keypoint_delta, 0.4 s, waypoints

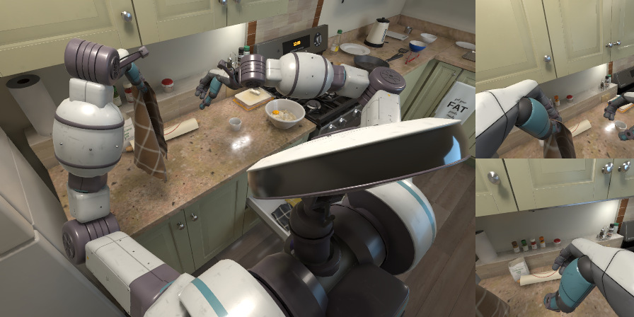R -114 515 831, -60 79 -11, -24 -5 97, 56, tips 21 20 153, 30 96 155, 6 96 155. L -282 398 709, 22 88 41, 49 26 -83, 0, tips 21 -48 154, 31 -62 155, 9 -60 154. Base. Camera 1796, 3 71 71, 100 -4 0

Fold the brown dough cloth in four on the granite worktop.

R510533513492472463468476465t500500500i500500500m500500500 L513469504483503502485501502t505463483i497525488m498511494 B500500500
